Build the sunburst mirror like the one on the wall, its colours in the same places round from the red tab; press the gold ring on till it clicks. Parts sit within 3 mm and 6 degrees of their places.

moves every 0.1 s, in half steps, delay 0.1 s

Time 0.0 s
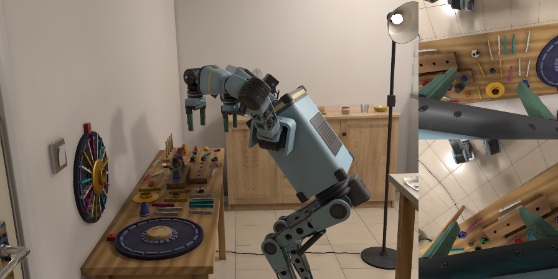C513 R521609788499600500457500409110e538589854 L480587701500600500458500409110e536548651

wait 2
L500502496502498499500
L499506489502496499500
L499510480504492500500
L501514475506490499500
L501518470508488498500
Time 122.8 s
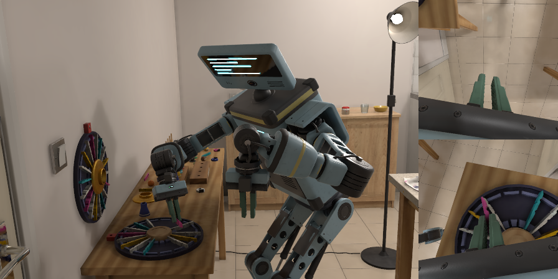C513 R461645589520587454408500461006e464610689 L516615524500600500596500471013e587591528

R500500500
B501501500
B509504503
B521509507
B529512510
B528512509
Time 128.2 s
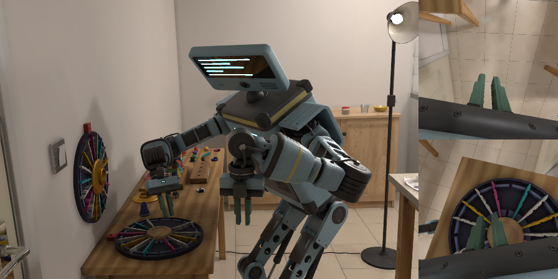C513 R453642595520587454409499459013e445604696 L512615513500600500597500474013e582591519

Re485442505
Re487442502
Re491444500
Re494446496
Re496442495
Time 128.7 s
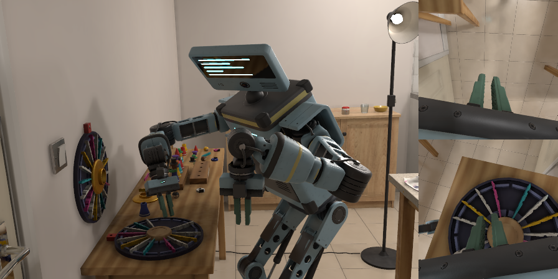C513 R454642595520587454409499459013e443591697 L512615513500600500597500474013e582591519

Re497454495
R500500500
hold
hold
R499480503500500500511
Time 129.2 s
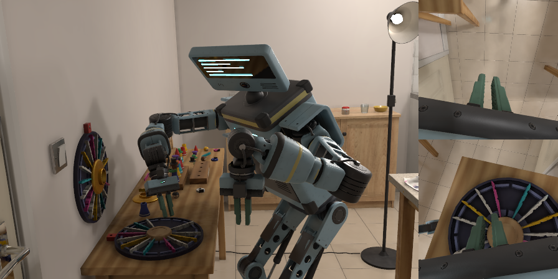C513 R453642595520587454409499458013e442583696 L512615513500600500597500474013e582591519

R497456508
R494430525
R490416547503500501500
R484418568508500503500e495446558
R480432583513500505500e499440563
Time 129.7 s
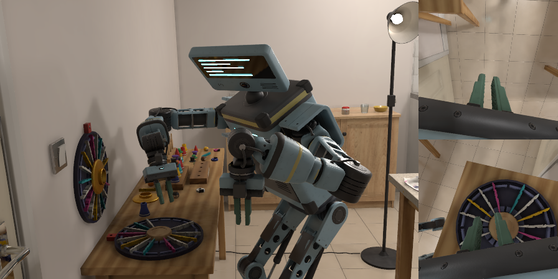C513 R452626602519587455409499459024e441573705 L512615513500600500597500474013e582591519

R477446595524500508500e503444556 Le504496500
R474456603530502512500e507446548
R474468608535504512500
R473468611533506513500
R477474613524506508500
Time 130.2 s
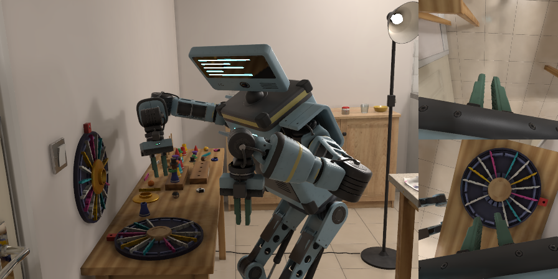C513 R445613629510597477408500461024e442559720 L512615513500600500597500474013e583591519

R481476613513506505500
R485478612508508503500e520490592
R491480611504508500500e526496596
R498484610502508499500e533504602
R500488611502510499500
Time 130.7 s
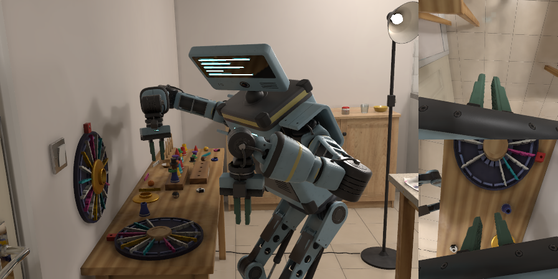C513 R441607659505599485406500467024e449558746 L512615513500600500597500474013e583591519

R505490611503510501500
R508492609503510501500
R513494609502510499500
R515496610502510499500
R518498611502510499500
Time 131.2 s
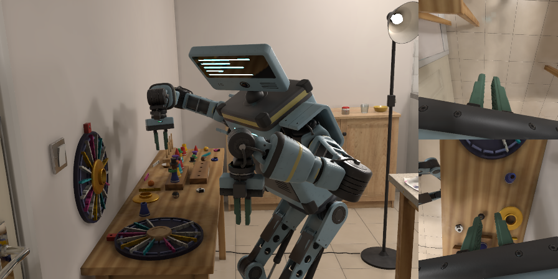C513 R443605689503599485403500476024e463566772 L512615513500600500597500474013e583591519

R522500609503510501500
R525502608503512501500
R526504605502512499500
R527506607502510499500
R525508608502510499500
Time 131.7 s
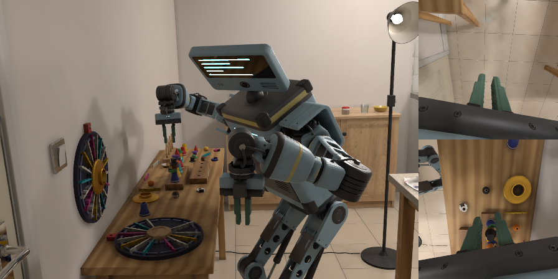C513 R449605715502599486401499486024e481577788 L512615513500600500597500474013e583591519

R524510609502512499500
R524512609502512499500e599528530
R521512608502510499500e603506526
R517512609502510499500e603490519
R515514608503512501500e600478509
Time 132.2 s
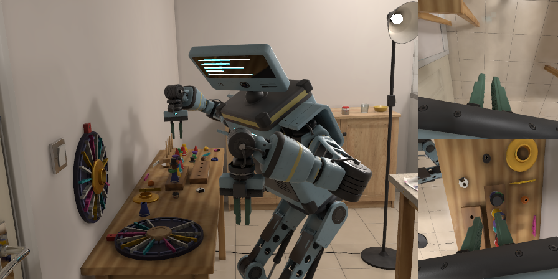C513 R456608748501599486400500497024e513586799 L512615513500600500597500474013e583590519

R513516609503512501500e596464505
R508518609502510499500e580454499
R504518609502510499500e562446495
R499520609503510501500e544464494
R497522608503510501500e521490497
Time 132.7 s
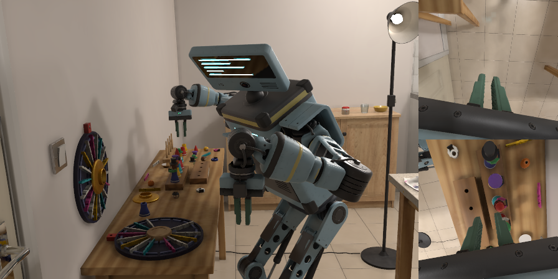C513 R458612775500599487400501506024e531576799 L512615513500600500597500474013e583591519

R492524608500508500500e506500499
R487528606498508501500e494502501
R482532602494508501500e479510503
R481536598487508502500e469516504
R478544593484508503500e460518504
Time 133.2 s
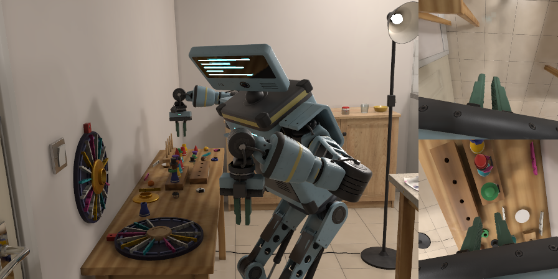C513 R456620807498599484401501515024e530576799 L512615513500600500597500474013e583590519

R476556585482506504500e448522503
R478574569482504504500e439526503
R478588551482504504500e444532498
R478598524488502503500e452532497 Le498502501
R481602502495500503500e465526497
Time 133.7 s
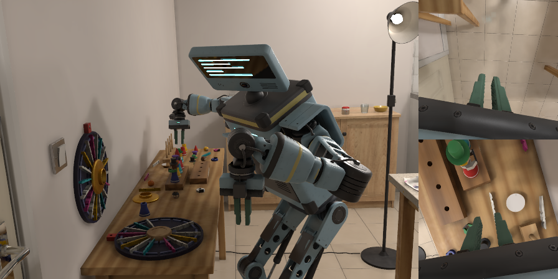C513 R451638826494594468402500520024e516583799 L512615513500600500597500474013e583590519

R489584490e481524498 Le497508499
R492552488e493514499
R496526491e497506499
R500510496
hold
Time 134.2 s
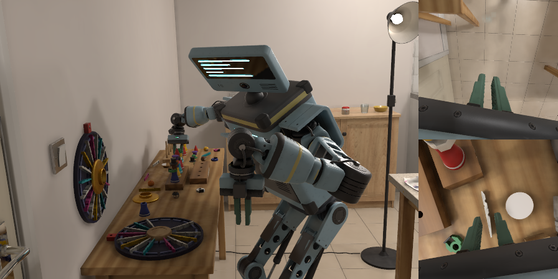C513 R448655824493594466402500519024e513587799 L512615513500600500597500474013e583590519

hold
R501518493
R502536486500502500500
R499540485
R498536487
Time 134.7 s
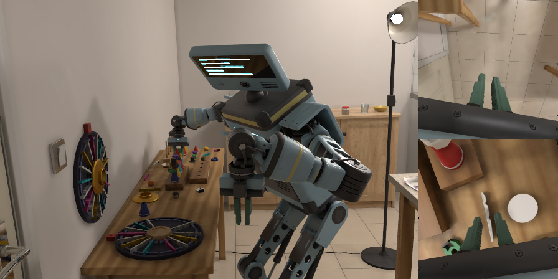C513 R449660822493594467402500520024e514588799 L512615513500600500597500474013e583591519

R500526491
R500516496
R499506498
R499502498
R500500500500500500476
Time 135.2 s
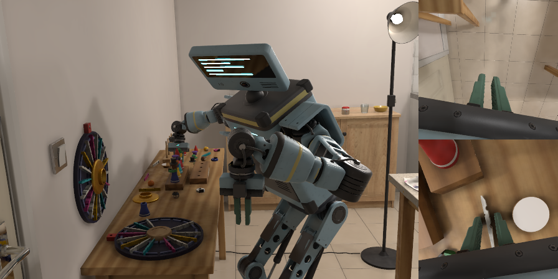C513 R448665820493594467402500520024e513589799 L512615513500600500597500474013e583591519

R500500500
hold
hold
R500496500
R502480504
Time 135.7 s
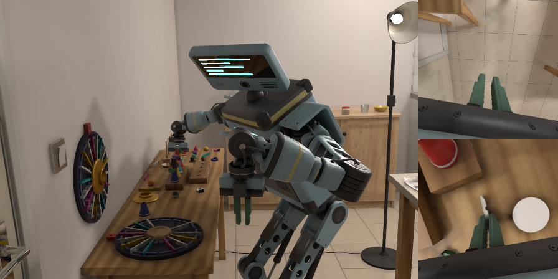C513 R448665820493594467402500520006e513589799 L512615513500600500597500474013e583591519

R503458505e516496501
R496428497502498499500
R493406486506498499500
R484406463514498498500
R478420444522496494500e521470501
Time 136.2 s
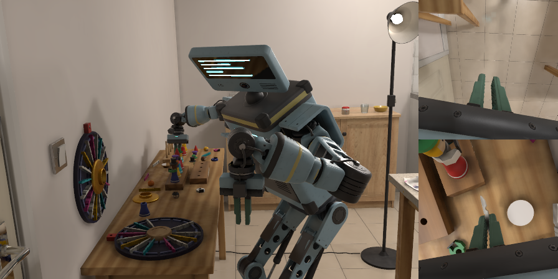C513 R448648819493595470402499519006e519583799 L512615513500600500597500474013e582591519

R469436426528496493500e503476501
R464450417530496494500e493476499
R464464411528496493500e477484498
R463470405522496496500e461488497
R463476400514496498500e454498496
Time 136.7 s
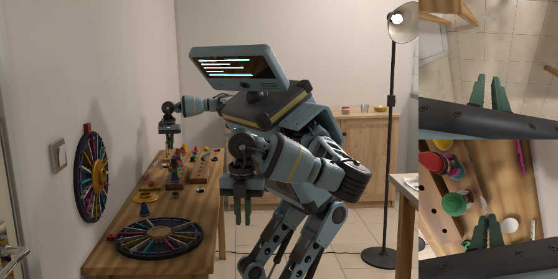C513 R439633797499600496401500516006e515577799 L512615513500600500597500474013e582591519

R467482398
R467484396500496500500
R473488393500494500500
R476488391
R479490392500496500500
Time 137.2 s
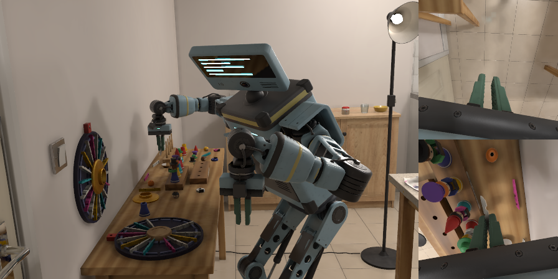C513 R430628769500600501401500512006e500578796 L512615513500600500597500474013e583591519

R485492390499494498500
R486494389
R492498391498496501500
R496500391498494501500
R500500389500494500500
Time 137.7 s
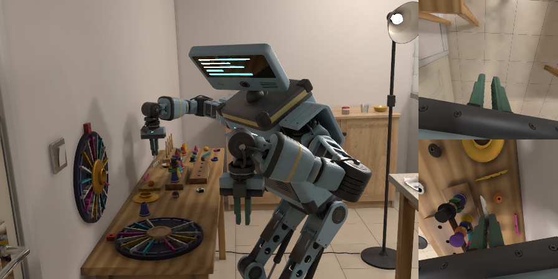C513 R427626739500600500400500508006e482579789 L512615513500600500597500474013e583591519

R502502388500494500500
R504506389
R507508390500496500500e431506444
R511508390500494500500e433500439
R513508389500494500500
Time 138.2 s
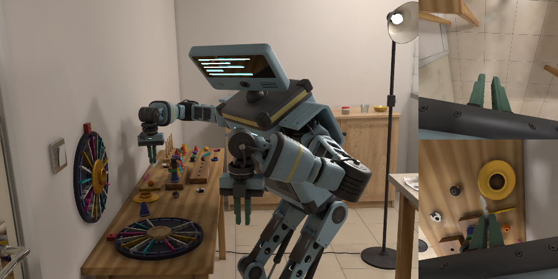C513 R428628712500600501400500504006e466581777 L512615513500600500597500474013e583591519

R513510389497496499500
R511512390497496499500
R514514391500496500500
R514512391501496502500e450504411
R514512391498496501500e457502407
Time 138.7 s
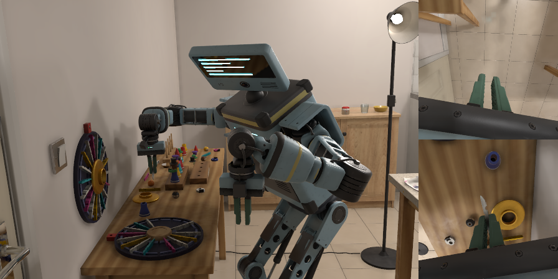C513 R432631679500600501400500499006e447584750 L512615513500600500597500474013e582591519

R514512391498496501500
R514514391500496500500
R514516391500496500500
R514518391500496500500
R512518392498496501500
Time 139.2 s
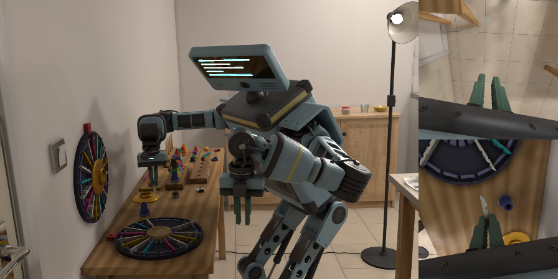C513 R436635649500600501400500495006e440586722 L512615513500600500597500474013e582591519

R511518390494496501500
R513518389489498501500
R514518387479498499500e510512429
R513518385468500498500
R511520386463500498500
